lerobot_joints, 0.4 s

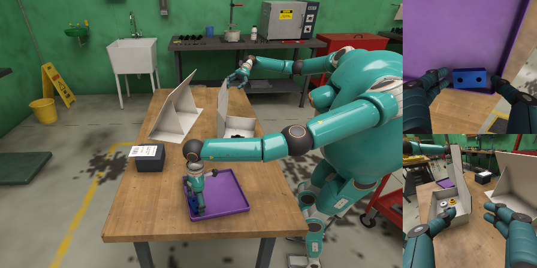R joints 41 59 -19 79 125 -66 22, 550 -244 1012, 29 89 -36, 95 -31 0, 50, tips 0 -34 145, 12 33 146, -12 33 147. L joints 68 48 -46 32 71 -84 -62, 582 459 831, -1 -1 -100, -56 83 0, 76, tips 0 47 146, 12 -46 146, -12 -46 147. Torso joints 482. Base. Camera 415 1014 1495, 21 -81 -54, -97 -24 -2
{"right_j1.pos": 41.5, "right_j2.pos": 59.2, "right_j3.pos": -18.8, "right_j4.pos": 79.5, "right_j5.pos": 125.0, "right_j6.pos": -66.1, "right_j7.pos": 22.1, "right_grip.pos": 40, "right_thumb_x.pos": 0.0, "right_thumb_y.pos": -33.9, "right_thumb_z.pos": 145.4, "right_index_x.pos": 11.5, "right_index_y.pos": 33.3, "right_index_z.pos": 146.2, "right_middle_x.pos": -11.5, "right_middle_y.pos": 33.2, "right_middle_z.pos": 146.6, "left_j1.pos": 68.3, "left_j2.pos": 47.9, "left_j3.pos": -46.0, "left_j4.pos": 32.1, "left_j5.pos": 71.5, "left_j6.pos": -84.1, "left_j7.pos": -61.9, "left_grip.pos": 61, "left_thumb_x.pos": 0.0, "left_thumb_y.pos": 47.5, "left_thumb_z.pos": 145.6, "left_index_x.pos": 11.5, "left_index_y.pos": -46.0, "left_index_z.pos": 146.4, "left_middle_x.pos": -11.5, "left_middle_y.pos": -46.1, "left_middle_z.pos": 146.7, "t1.pos": 482.3, "forward.pos": 0.0, "left.pos": 0.0, "turn_left.pos": 0.0}

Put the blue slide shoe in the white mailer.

{"right_j1.pos": 41.5, "right_j2.pos": 59.2, "right_j3.pos": -18.8, "right_j4.pos": 79.5, "right_j5.pos": 125.0, "right_j6.pos": -66.1, "right_j7.pos": 22.1, "right_grip.pos": 40, "right_thumb_x.pos": 0.0, "right_thumb_y.pos": -34.2, "right_thumb_z.pos": 145.4, "right_index_x.pos": 11.5, "right_index_y.pos": 33.7, "right_index_z.pos": 146.1, "right_middle_x.pos": -11.5, "right_middle_y.pos": 32.9, "right_middle_z.pos": 146.6, "left_j1.pos": 68.0, "left_j2.pos": 47.4, "left_j3.pos": -46.0, "left_j4.pos": 31.5, "left_j5.pos": 71.3, "left_j6.pos": -83.4, "left_j7.pos": -62.1, "left_grip.pos": 61, "left_thumb_x.pos": 0.0, "left_thumb_y.pos": 47.8, "left_thumb_z.pos": 145.6, "left_index_x.pos": 11.5, "left_index_y.pos": -46.4, "left_index_z.pos": 146.4, "left_middle_x.pos": -11.5, "left_middle_y.pos": -46.5, "left_middle_z.pos": 146.7, "t1.pos": 482.3, "forward.pos": -0.1, "left.pos": -0.1, "turn_left.pos": 0.0}
